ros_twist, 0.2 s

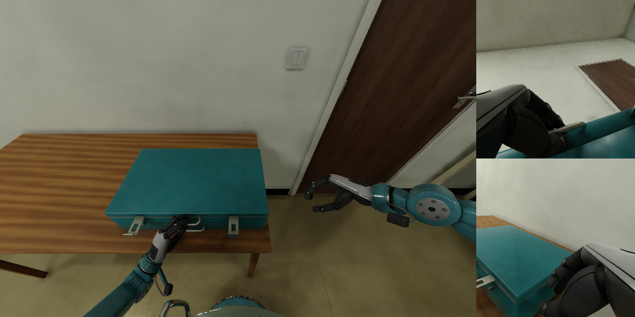R 369 -212 253, -6 59 -81, 93 34 17, 21, tips 15 29 125, 21 64 126, 4 64 125. L 367 171 126, 77 -62 -14, -17 0 -98, 0, tips 15 -41 123, 21 -54 125, 4 -51 123. Base. Head 0 46. Camera 126 0 677, 70 0 -72, 0 -100 0

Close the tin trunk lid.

right_twist: {linear: {x: 0.000, y: 0.000, z: 0.000}, angular: {x: 0.00, y: 0.00, z: 0.00}}
right_gripper: {position: 0.021}
right_thumb: {thumb_x: 0.000, thumb_y: 0.000, thumb_z: 0.000}
right_index: {index_x: 0.000, index_y: 0.000, index_z: 0.000}
right_middle: {middle_x: 0.000, middle_y: 0.000, middle_z: 0.000}
left_twist: {linear: {x: 0.000, y: 0.000, z: 0.000}, angular: {x: 0.00, y: 0.00, z: 0.00}}
left_gripper: {position: 0.008}
left_thumb: {thumb_x: 0.000, thumb_y: 0.035, thumb_z: 0.000}
left_index: {index_x: 0.000, index_y: -0.035, index_z: 0.000}
left_middle: {middle_x: 0.000, middle_y: -0.037, middle_z: 0.004}
cmd_vel: {linear: {x: 0.000, y: 0.000}, angular: {z: 0.00}}
head: {pan: 0.00, tilt: 0.00}
